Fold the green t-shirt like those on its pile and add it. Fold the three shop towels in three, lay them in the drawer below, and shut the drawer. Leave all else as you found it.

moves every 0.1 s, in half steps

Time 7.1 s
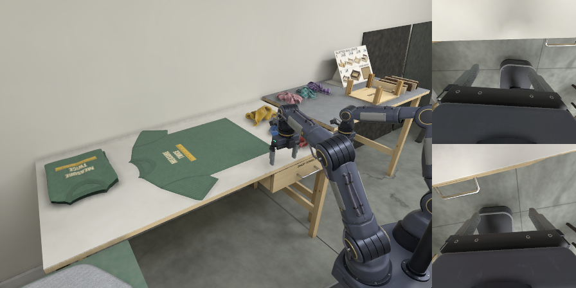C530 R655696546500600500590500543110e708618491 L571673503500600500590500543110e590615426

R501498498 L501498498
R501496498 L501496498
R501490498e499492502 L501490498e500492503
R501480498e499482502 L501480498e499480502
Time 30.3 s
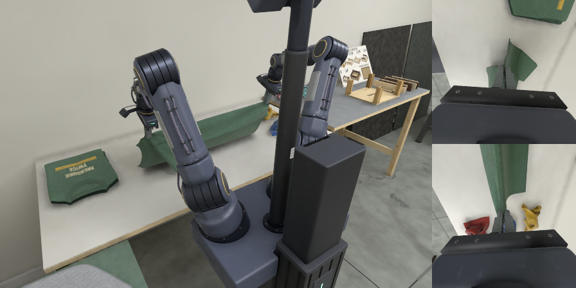C530 R561631577483594528449467580003e598554491 L428631492482594528450467580003e464546410

R513446477514500508500 L513446477512500507500
R514442475514500508500 L512444474514500508500
R517436472515500509500 L514438473515500509500
R518434471515500509500 L516436470515500509500
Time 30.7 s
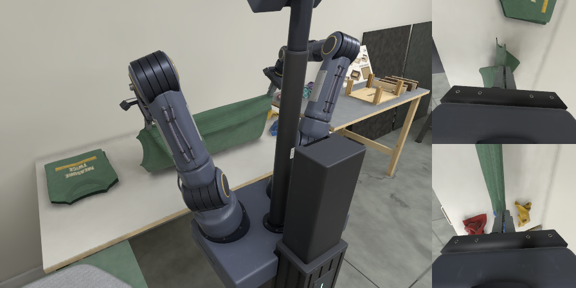C530 R564621572477590537452457576003e601549478 L431621488477590536452457576003e466544395

R519434469517500511500 L519434466517500511500
R519434466517500511500 L519434466517500511500
R521434463517500511500 L520432465517500511500
R524432460519500512500 L521432460519498512500
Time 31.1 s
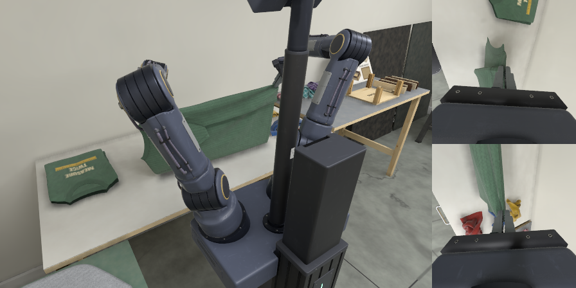C530 R569605564469582549456442569003e600545462 L436604480469582549456442569003e465547377

R525432458519500512500 L523432457519498512500
R525436458520500510500 L525436458519500512500
R525436458520500510500 L526436457519500512500
R526440457517500511500 L524440456517500511500
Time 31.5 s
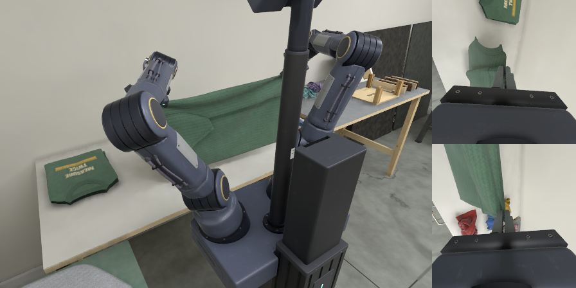C530 R575591555463571560462430560003e599544444 L441591471462571559462430560003e463554360

R530440455517500511500 L527440453517500511500
R530444452517500511500e490510434 L528444454517500511500
R528446454517500511500 L528446454517500511500
R528448454517500511500 L528448454517500511500
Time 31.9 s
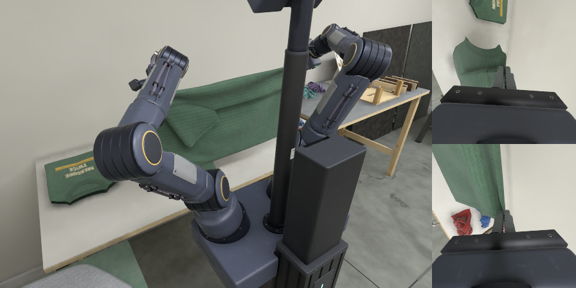C530 R581578545457560568468420550003e598546430 L448578461457560568468420551003e462563348

R528452454515500509500 L528452454515500509500
R528454454514500508500 L528456454514500508500
R526458457514500508500 L526460457514500508500e492532471
R526462460514500508500 L525462458513500510500
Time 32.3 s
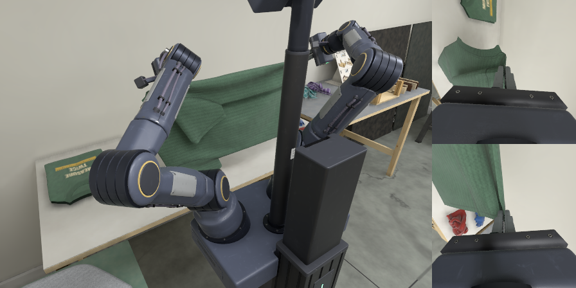C530 R587569535453549574474413541003e599550418 L454569451454549574474413542003e462570340

R525466461514500508500e501518460 L524464460511500509500
R523470464512500507500 L521468463512500507500
R521472466511500506500 L520472468511500506500
R519476469508500506500 L519476469509500505500
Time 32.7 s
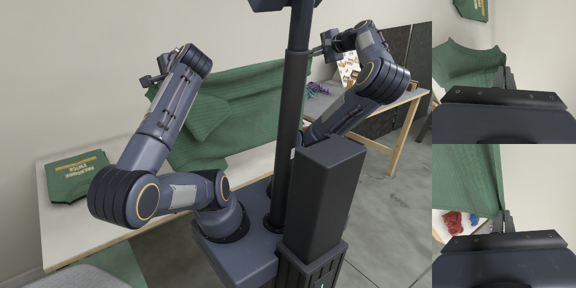C530 R592562527451540577478408534003e599554410 L459562443451541577478409535003e462576335

R517480475506500505500 L515480474508498506500
R510488487506500502500 L509488485
R502496497 L502496497502500501500
hold
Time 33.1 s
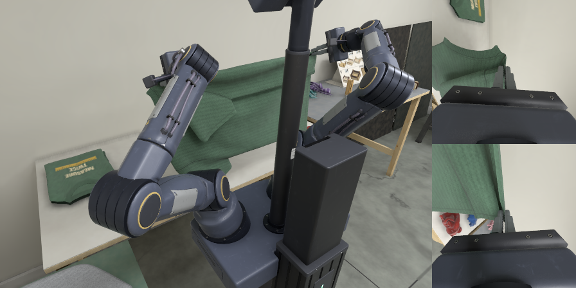C530 R594560525450537578480407531003e600557406 L461560440450537578480407532003e462578333

hold
hold
hold
R502500504 L499500504
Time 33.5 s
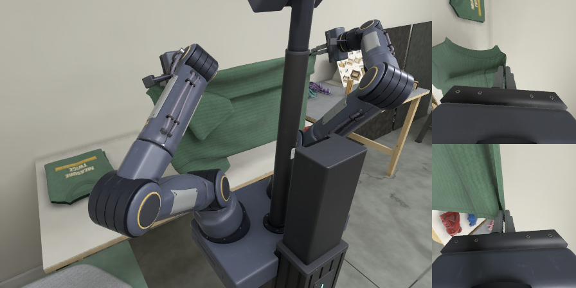C530 R594560525450537578480407531003e600557406 L461560440451537578480407532003e462578333

R501500506
hold
L499500502
hold
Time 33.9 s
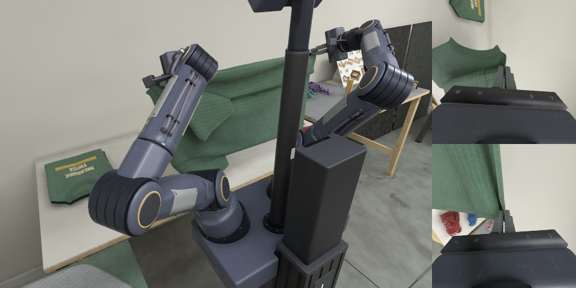C530 R594560525450537578480407531003e600556407 L461560441450537578480407532003e462577333

hold
hold
hold
hold
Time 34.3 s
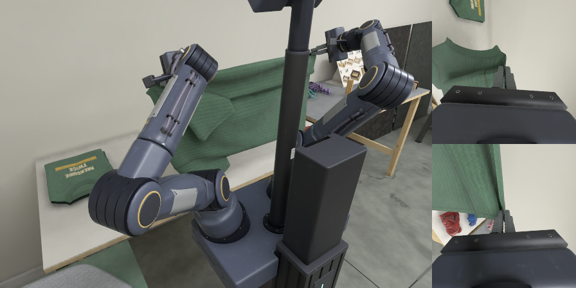C530 R594560525450537578480407531003e600556407 L461560441450537578480407532003e462577333

hold
hold
hold
hold
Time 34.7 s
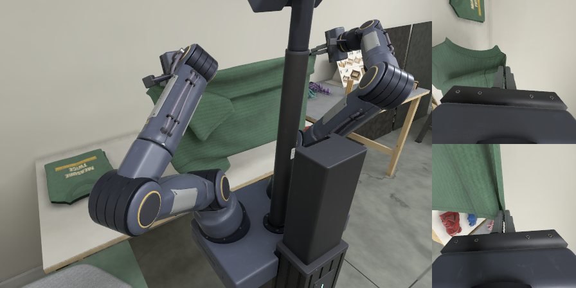C530 R594560525450537578480407531003e600556407 L461560441450537578480407532003e462577333

hold
hold
hold
hold
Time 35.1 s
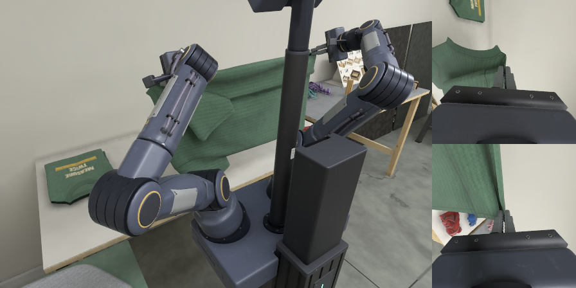C530 R594560525450537578480407531003e600556407 L461560441450537578480407532003e462577333

hold
hold
hold
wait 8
R502514501498500499500 L499514502498500499500e493506499
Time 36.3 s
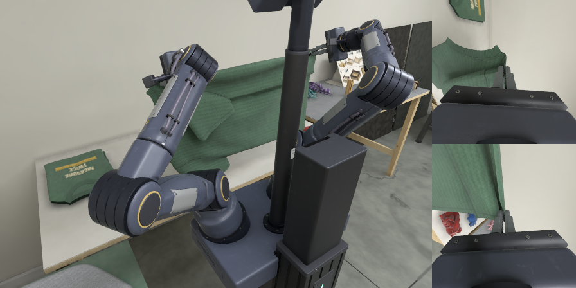C530 R594560525450537578480407531003e600556407 L461560441450537578480407532003e462577333

R502528501 L499528502e492510497
R499534502496500499500 L500534500497500498500e497512495
R499538502 L500538500496500499500e499512492
R500542500497500498500 L499542502496500499500e499512492
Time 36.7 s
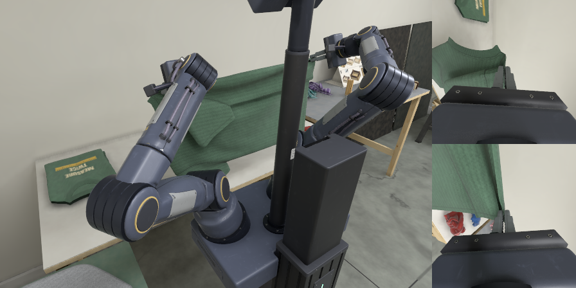C530 R594568525451540577479408534003e601557406 L461568441451540577479408534003e461580332

R500546500495500496500 L499546502495500496500e499512492
R500550503494502495500 L499548502494500495500e498512493
R499552504492502497500 L499550502492500497500e498512493
R499554504492500497500 L498554503492500497500e499512494
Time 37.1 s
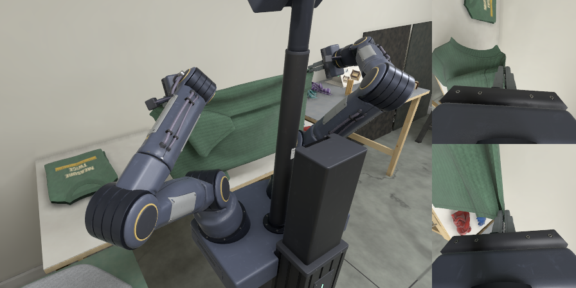C530 R594578525452545576476410538003e600557406 L460578441452545576476411538003e461582331

R499554504494500495500e519506502 L496554505494500495500e499508494
R494556511491500493500e520500510 L494556511491500493500e500498500
R489556517486500492500e506486525 L489554517488500493500e501486508
R482558529486500492500e498478539 L483556528485498493500e502476517
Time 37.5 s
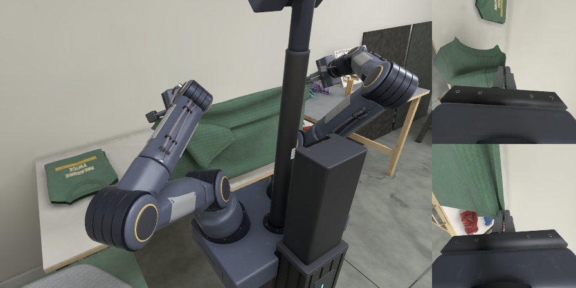C530 R593591527454552572472415544003e603556409 L459591443455552572472415544003e461582331

R479556537486500492500e497474549 L477558536486498492500e502466524
R478556541485500491500 L475556542486500492500
R475552542486502492500 L475552542486500492500
R475552542486502492500 L475550542485500491500
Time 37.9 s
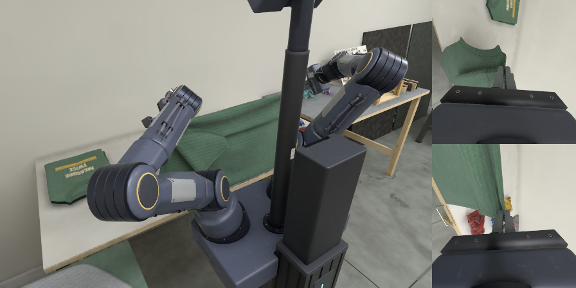C530 R587603536458563566467422553003e603550422 L454603452458563566466422553003e461573337

R478548538486500492500 L476548537485500491500
R479546537485500491500 L476548537486500492500
R480544535486500489500 L477544536486500492500
R480542535487500490500 L477542536486500492500
